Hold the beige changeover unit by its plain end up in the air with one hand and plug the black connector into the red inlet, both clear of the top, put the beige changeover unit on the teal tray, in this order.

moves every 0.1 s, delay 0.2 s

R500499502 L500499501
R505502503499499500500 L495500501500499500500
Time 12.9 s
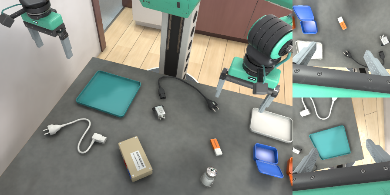C550 R426616395501600501411500546110e389571480 L564626350500600501411500546110e643583398

R513505505498498501492 L488503501500497500500
R524511508497496502500 L477506500500494500500
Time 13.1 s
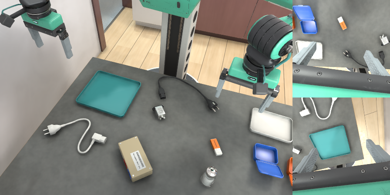C550 R427616395501600500411500546110e389572480 L564626350500600501411500546110e643583397

R535516511495493502488 L467510499500491500500
R543520513494491502500 L459513499500490500500
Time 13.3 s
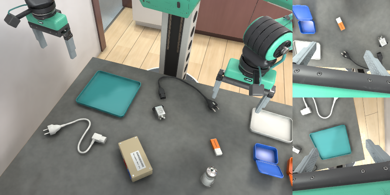C550 R431618397499600498410500544102e389572480 L559628350500600501409500542110e640583395

R547522515494491502494 L454515499499489500500
R549522515494491502500 L452515499499488500500e462502479
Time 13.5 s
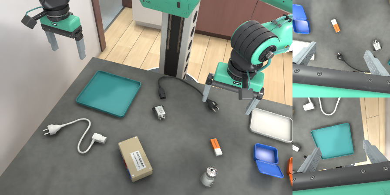C550 R440623399498600494407500538096e389574479 L551631350501600501407500536110e633584391

R549522515493491502494 L453516499500488500497e459500480
R549522515493491501500 L453515499500488501500
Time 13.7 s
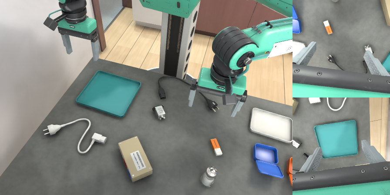C550 R451627401496599489405500532090e390575476 L541634349501600501404501527110e626584387

R549521515493491501494 L453515499499488501500
R548521514493491501500 L453515499499488501500
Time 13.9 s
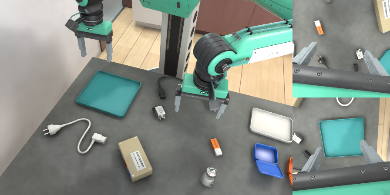C550 R461632404496599484403500526084e392577473 L531638349501600501402500518107e617584383

R549522515493491501494 L453516499500488500500
R549522514493491501500e522508476 L453515498500488500500
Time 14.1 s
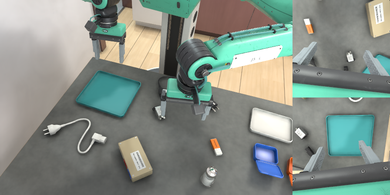C550 R472637407496598478402500519078e396579469 L521641348500600501400500510107e609586380

R550521514493491500494 L453515499499488500500
R549521515493491500500 L454515499499488501500
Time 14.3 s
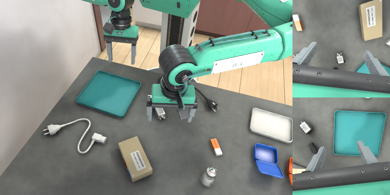C550 R482642409496596473401500513072e400581464 L511645348501600501400501501107e599587378

R549521515493490500495 L454516499499488501500e453506495
R548523514493490500500 L456520499500487501500
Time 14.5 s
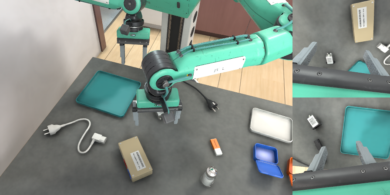C550 R492646412498595468400500506066e406583458 L502648347500600501400500492107e590589377

R546527512493490499500 L460525499499486500500
R538533508492490499500 L470532499499486500500
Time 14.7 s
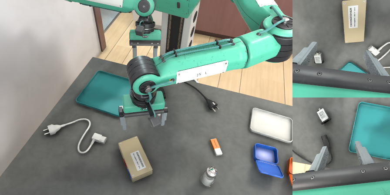C550 R503651415500593463400500499061e413586453 L492652347500600501402500482107e580590376

R526540503492490499500 L484537500499487500500
R513537499493492499500 L495533500499490501500
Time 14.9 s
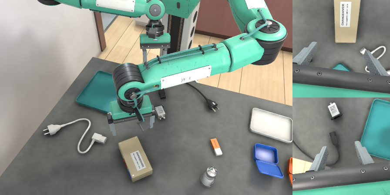C550 R511658416503591458400500492061e419591449 L485659347501600500404501472107e572594377

R505528498495494499500 L499524501500493501500
R501516499 L500512501500496500500
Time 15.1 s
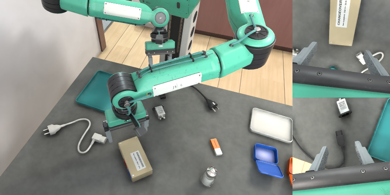C550 R515666416506589454401500486061e421597448 L484667347500600500406500465107e571598377

R499507500499498500500 L500505501
L500500501499499500497
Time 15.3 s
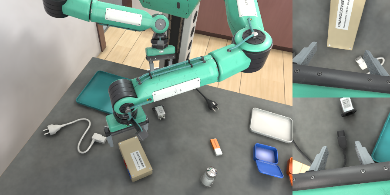C550 R515671415508588452401500483061e421599448 L484670347500600501408500462107e570600378

R499499501500500500500 L500499501500500500497
hold
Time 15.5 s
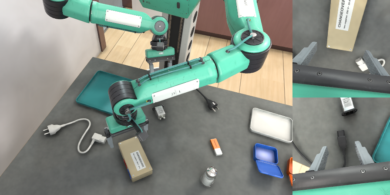C550 R515671415508587452402500482061e421599448 L484671346500600500408500461104e570600378

hold
R500499501
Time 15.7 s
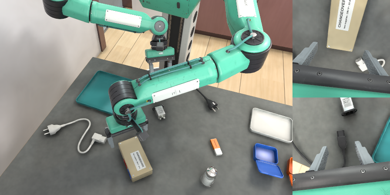C550 R515671415508588452402500482061e421599448 L484671346500600500408500461104e570600378

hold
L500498502
R500498502 L500497503
hold
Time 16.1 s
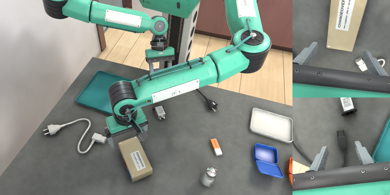C550 R515671415508588452402500483061e421599448 L484671346500600501408501461104e570600378

hold
hold
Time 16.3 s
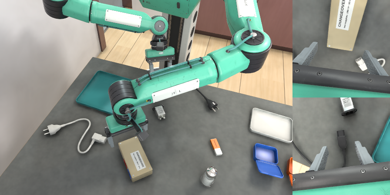C550 R515671416508588452402500483061e421599448 L484670347500600500408500461104e570600378

R500505499500500500496 L500506501e497500501
R500512497500500500490 L501514501499500501494
R500519495 L501521500
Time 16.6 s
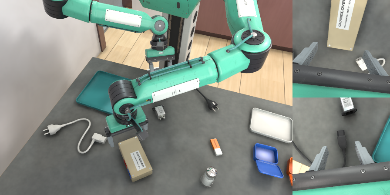C550 R515671416508588452402500483061e421599448 L484670347500600500408500461104e570600378

R501523494499501499493 L502525499499500500493
R501521494 L501524500
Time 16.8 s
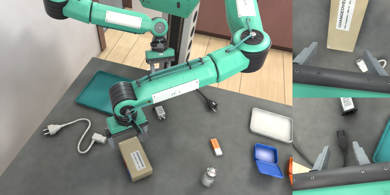C550 R515674414508588453402500483051e422602448 L484674347500600500408499461098e570602378

R500518497500500500495 L500519501500500500494
R500513498 L500514501
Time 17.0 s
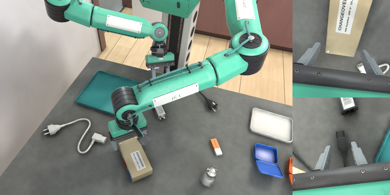C550 R515679413508587452401500483044e422605448 L484680346500600499408500461092e570605378

R501511499 L500510501
L500506501
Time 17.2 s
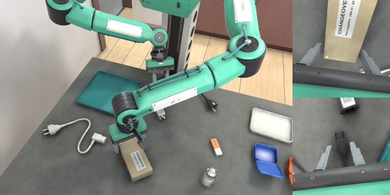C550 R515683412508587452401500483039e423607448 L484684346500600500408500461086e569607379

R500501500 L500502501
hold
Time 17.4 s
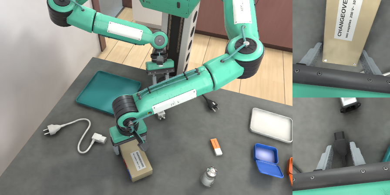C550 R516685412508588452401500483039e423608448 L484686346500600500408500461086e569608379

R500499501500500500461 L500498501499500500460
L500498501500500500460
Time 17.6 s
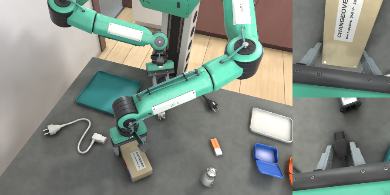C550 R516685411508587452401500483039e423608448 L484686346500600500408500461086e569608379

L500499501500500500460
L500499501500500500490
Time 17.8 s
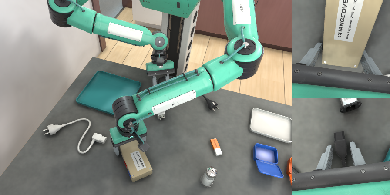C550 R516685411508588452401500483025e423608448 L484686346500600499408499461072e569608379

L500499501500500500490
L500499501500500500490
hold
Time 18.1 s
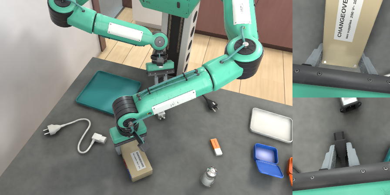C550 R516685411508588452401500483024e423608448 L484686346500600499408499461072e569608379

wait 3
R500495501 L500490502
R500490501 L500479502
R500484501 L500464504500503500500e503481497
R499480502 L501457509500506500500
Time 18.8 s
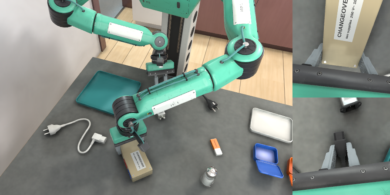C550 R516684411508588452401500483024e423607448 L484684346499600500408499461072e570606379

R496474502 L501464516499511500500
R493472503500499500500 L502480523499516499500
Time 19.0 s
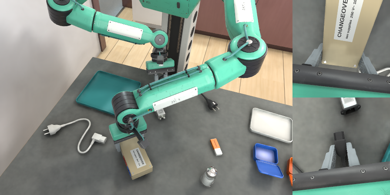C550 R516681411508588452401500483025e423604448 L484677347499600500407499464072e572601378

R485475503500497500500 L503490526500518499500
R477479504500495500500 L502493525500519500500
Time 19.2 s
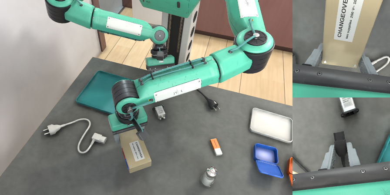C550 R515675412508587452401500483026e421600448 L485670351499600499404499472072e574599377

R471485505500494500500 L502493525499519500500
R469490507500494500500 L502493526499519500500e503495499
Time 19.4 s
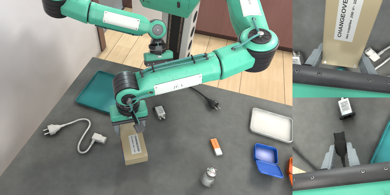C550 R511670412510587452402500480025e416596451 L486669356500600500401500486072e576599377

R468493507500494500500 L502493526500518499500e502494499
R468493506500494500500 L503493526500518499500e504497500
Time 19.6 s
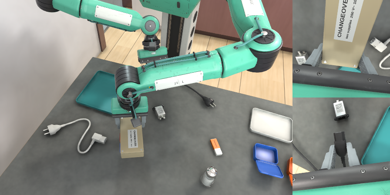C550 R505668413512587453403500476025e409593456 L486668361499600499400499500072e577598377

R468492505500494500500 L503494526500519500500e504499500
R469492506500494500500 L503493525499519500500e504497500
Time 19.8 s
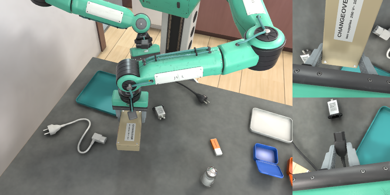C550 R498666414514587454404500472025e402590461 L487667366500600500401500513072e578597377

R469494506500494500500 L503495526499518500500e501498500
R469492505500494500500 L502493525500518500500e500497500
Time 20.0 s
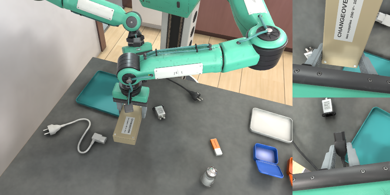C550 R491665415516587454406500467025e396587467 L487666372499600500404499527072e580596377

R469493506500494500500 L502494526500519500500e499498500
R469493506500494500500 L503494525500519500500e499497499
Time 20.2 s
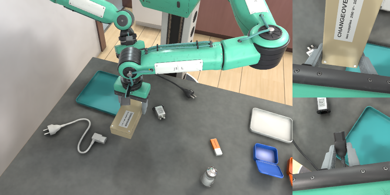C550 R485663416518587455407500463025e391584474 L488665377499600499408500540072e580595377

R468492506500494500500 L503493525499518500500
R469492506500494500500 L503493526499518500500
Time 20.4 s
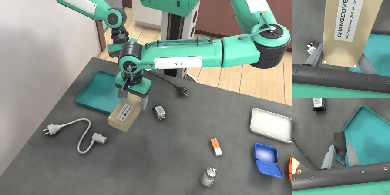C550 R478662418520587456409500459025e387582481 L488664382499600500415500553072e580595377

R470492506500495500500 L500492528499519500500
R472494505500495501500 L497494531500518500500
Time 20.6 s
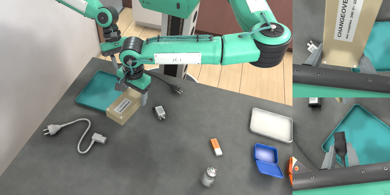C550 R471661419522587456411500455025e383580488 L489663387499600499422500563072e580594377

R475495504500495501500 L490496535500516500500
R480495504500496500500 L484497538500513500500
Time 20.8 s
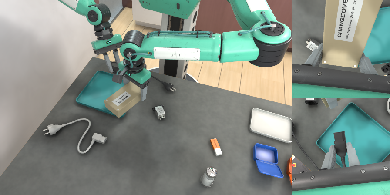C550 R465659420524587457413500452025e380578495 L489662393499600499432500573072e579594377

R486496503501498500500e494494513 L483498532500509500500
R491497502500498500500e498494506 L487498522500505500500
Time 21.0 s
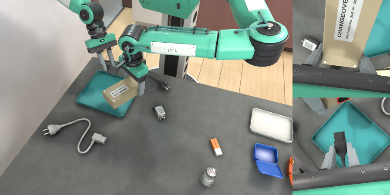C550 R460658421525587458414500448025e378577499 L486661401500600500441500581072e574594377

R496498501e499497503 L494499511
hold
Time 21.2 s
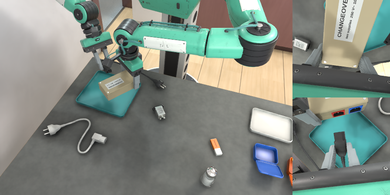C550 R457657421526587459415500447025e377576501 L483661407500600500446500584072e569593377

hold
R502499501
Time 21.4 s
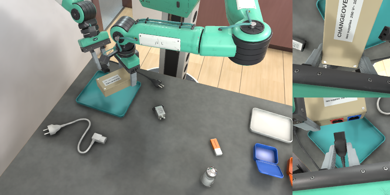C550 R456658421526587459416500446025e377576502 L481661409500600500446500584072e568594378

L501498500499500501500
hold
